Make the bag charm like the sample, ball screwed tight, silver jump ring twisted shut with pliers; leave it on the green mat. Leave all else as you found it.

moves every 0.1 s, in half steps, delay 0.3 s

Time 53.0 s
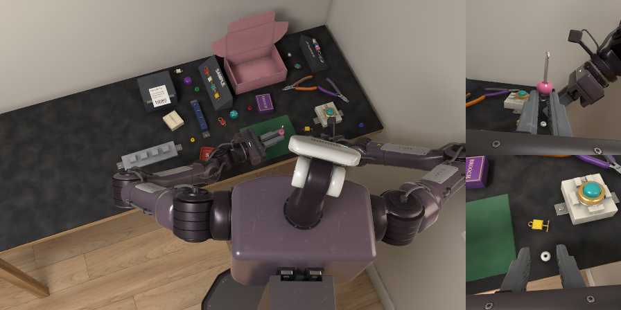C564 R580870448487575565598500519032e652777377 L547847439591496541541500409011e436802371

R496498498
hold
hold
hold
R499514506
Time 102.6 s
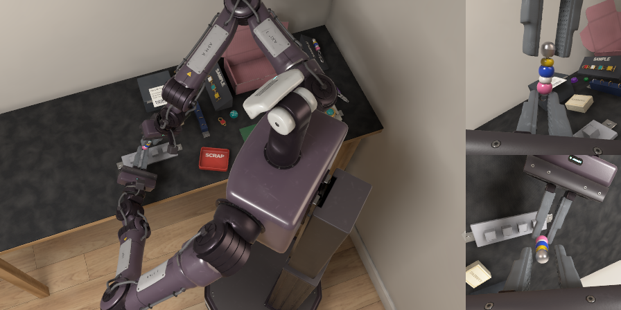C564 R440833424453588504417457465027e513735473 L435845425512498599589545491011e441798297

hold
hold
R503500499500500500495
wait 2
R503498499500500500495
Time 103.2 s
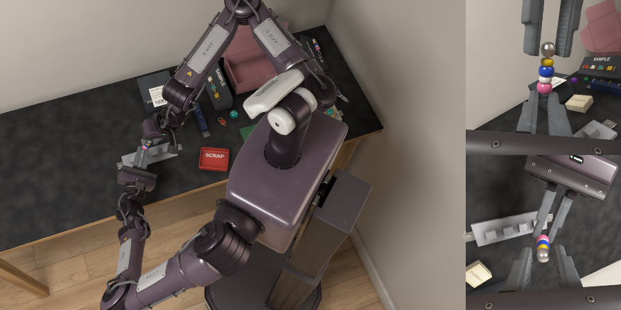C564 R440833424453588504417457465027e514735473 L435845425512498599589545491011e441798297

hold
R502498501500500500495
hold
hold
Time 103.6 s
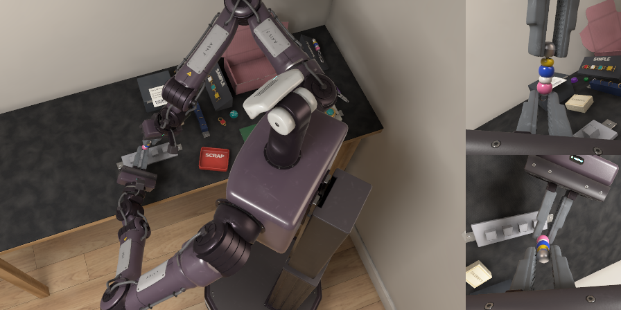C564 R440833424453588504416457465017e513735473 L435845425512498599589545491011e441798297

hold
R504498500500500500495
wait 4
R502498501490520502500
R503498499471556503500e503518508
R503498499457580503500
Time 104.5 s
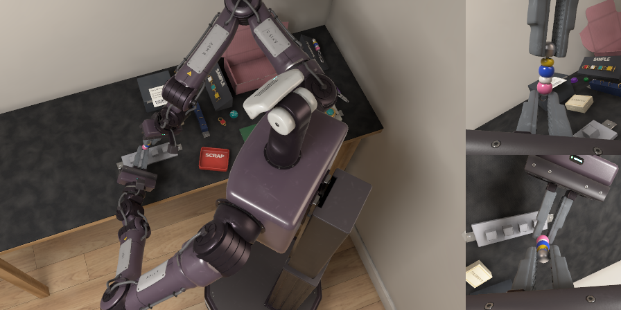C564 R441833424453588504416457465015e514735473 L435845425512498599589545490011e441798297

R502498501455588504500
R502500501455588504500
R503498499454588506500
R503498499454588506500e507530509
